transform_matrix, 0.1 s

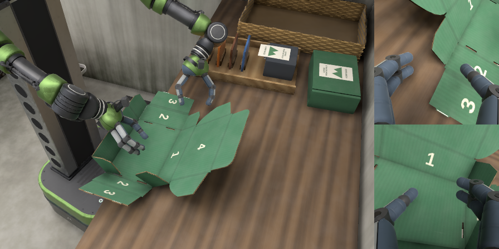R 463 -128 891, 78 13 -61, 42 -84 36, 60, tips 0 -39 146, 12 39 147, -12 39 147. L 501 124 872, 39 -60 -70, -78 -61 10, 74, tips 0 47 146, 12 -45 147, -12 -45 147. Base. Camera 933 -601 1687, -36 56 -74, 84 54 0
right matrix: 0.467 0.417 0.780 0.463 0.534 -0.836 0.127 -0.128 0.705 0.357 -0.613 0.891; gripper: 0.060; thumb: 0.000 -0.039 0.146; index: 0.012 0.039 0.147; middle: -0.012 0.039 0.147
left matrix: 0.487 -0.783 0.387 0.501 -0.510 -0.615 -0.602 0.124 0.709 0.096 -0.699 0.872; gripper: 0.074; thumb: 0.000 0.047 0.146; index: 0.012 -0.045 0.147; middle: -0.012 -0.045 0.147
base: 0.000 0.000 0.000

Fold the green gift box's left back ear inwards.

right matrix: 0.692 0.384 0.611 0.484 0.410 -0.906 0.105 -0.138 0.594 0.178 -0.785 0.861; gripper: 0.045; thumb: 0.000 -0.031 0.145; index: 0.012 0.034 0.146; middle: -0.012 0.033 0.146
left matrix: 0.345 -0.889 0.302 0.498 -0.544 -0.451 -0.707 0.111 0.765 0.079 -0.639 0.851; gripper: 0.063; thumb: 0.000 0.037 0.145; index: 0.012 -0.037 0.147; middle: -0.012 -0.037 0.147
